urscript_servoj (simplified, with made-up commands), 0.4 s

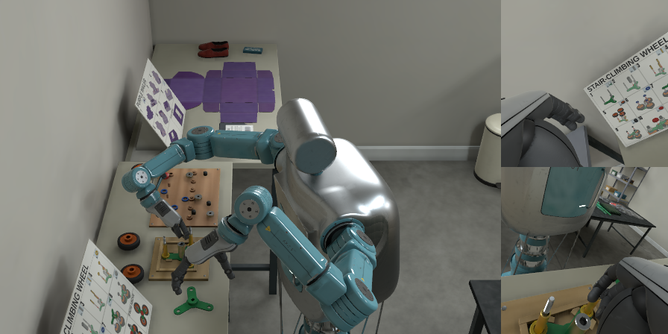R joints 81 46 -75 85 118 -96 -68, 423 -227 85, -27 -11 -96, -40 92 0, 31, tips 16 15 109, 16 78 109, 6 44 72. L joints 138 61 -83 99 93 -99 38, 464 327 423, 0 0 -100, -100 0 0, 96, tips 15 12 123, 21 -106 124, 4 -106 125. Torso joints 286. Base. Camera 668 1327 1437, -24 -78 -58, -96 29 0
right: servoj([1.4120, 0.8091, -1.3047, 1.4832, 2.0646, -1.6804, -1.1878])
right: rq_move(172)
right: set_thumb([0.016, 0.015, 0.109])
right: set_index([0.016, 0.078, 0.109])
right: set_middle([0.006, 0.044, 0.072])
left: servoj([2.4125, 1.0598, -1.4474, 1.7202, 1.6219, -1.7339, 0.6668])
left: rq_move(0)
left: set_thumb([0.015, 0.012, 0.123])
left: set_index([0.021, -0.106, 0.124])
left: set_middle([0.004, -0.106, 0.125])
set_torso([0.286])
set_base([0.000, 0.000, 0.0000])

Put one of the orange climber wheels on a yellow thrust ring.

right: servoj([1.4934, 0.6464, -1.2815, 1.1955, 2.0064, -1.5610, -1.1741])
right: rq_move(170)
right: set_thumb([0.015, 0.014, 0.109])
right: set_index([0.015, 0.079, 0.109])
right: set_middle([0.006, 0.044, 0.074])
left: servoj([2.4135, 1.0591, -1.4470, 1.7190, 1.6222, -1.7349, 0.6663])
set_base([0.000, 0.000, -0.0002])
